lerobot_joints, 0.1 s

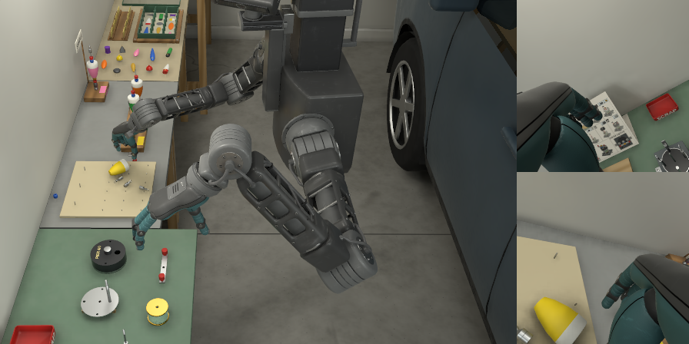R joints 16 38 -29 108 6 -92 74, 524 -319 77, -1 0 -100, 72 -69 -1, 37, tips 15 11 124, 15 82 126, 6 44 75, -10 41 66. L joints -13 86 63 104 90 -104 10, 382 529 552, 0 0 -100, -100 0 0, 96, tips 15 12 123, 21 -106 124, 4 -106 125, -13 -107 122. Torso joints 452. Base. Camera 375 1339 1389, -14 -75 -65, -99 15 4
{"right_j1.pos": 16.1, "right_j2.pos": 38.4, "right_j3.pos": -29.0, "right_j4.pos": 107.9, "right_j5.pos": 6.2, "right_j6.pos": -91.9, "right_j7.pos": 74.1, "right_grip.pos": 38, "right_thumb_x.pos": 14.6, "right_thumb_y.pos": 11.4, "right_thumb_z.pos": 124.5, "right_index_x.pos": 14.8, "right_index_y.pos": 82.4, "right_index_z.pos": 125.7, "right_middle_x.pos": 6.3, "right_middle_y.pos": 43.6, "right_middle_z.pos": 74.8, "right_ring_x.pos": -9.9, "right_ring_y.pos": 40.6, "right_ring_z.pos": 66.0, "left_j1.pos": -12.7, "left_j2.pos": 85.6, "left_j3.pos": 63.0, "left_j4.pos": 103.8, "left_j5.pos": 90.4, "left_j6.pos": -103.5, "left_j7.pos": 10.1, "left_grip.pos": 100, "left_thumb_x.pos": 15.0, "left_thumb_y.pos": 12.0, "left_thumb_z.pos": 123.1, "left_index_x.pos": 21.1, "left_index_y.pos": -105.6, "left_index_z.pos": 124.2, "left_middle_x.pos": 4.0, "left_middle_y.pos": -106.2, "left_middle_z.pos": 125.3, "left_ring_x.pos": -12.6, "left_ring_y.pos": -106.9, "left_ring_z.pos": 121.5, "t1.pos": 452.3, "forward.pos": 0.0, "left.pos": 0.0, "turn_left.pos": 0.0}

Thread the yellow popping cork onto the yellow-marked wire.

{"right_j1.pos": 16.7, "right_j2.pos": 35.4, "right_j3.pos": -29.4, "right_j4.pos": 105.5, "right_j5.pos": 2.9, "right_j6.pos": -95.3, "right_j7.pos": 78.7, "right_grip.pos": 38, "right_thumb_x.pos": 14.7, "right_thumb_y.pos": 11.0, "right_thumb_z.pos": 123.7, "right_index_x.pos": 14.8, "right_index_y.pos": 82.6, "right_index_z.pos": 125.7, "right_middle_x.pos": 6.5, "right_middle_y.pos": 43.6, "right_middle_z.pos": 74.5, "right_ring_x.pos": -9.9, "right_ring_y.pos": 40.7, "right_ring_z.pos": 66.0, "left_j1.pos": -12.7, "left_j2.pos": 85.7, "left_j3.pos": 63.0, "left_j4.pos": 103.7, "left_j5.pos": 90.4, "left_j6.pos": -103.5, "left_j7.pos": 10.1, "left_grip.pos": 100, "left_thumb_x.pos": 15.0, "left_thumb_y.pos": 12.0, "left_thumb_z.pos": 123.1, "left_index_x.pos": 21.1, "left_index_y.pos": -105.6, "left_index_z.pos": 124.2, "left_middle_x.pos": 4.0, "left_middle_y.pos": -106.2, "left_middle_z.pos": 125.3, "left_ring_x.pos": -12.6, "left_ring_y.pos": -106.9, "left_ring_z.pos": 121.5, "t1.pos": 452.3, "forward.pos": 0.0, "left.pos": 0.0, "turn_left.pos": 0.0}
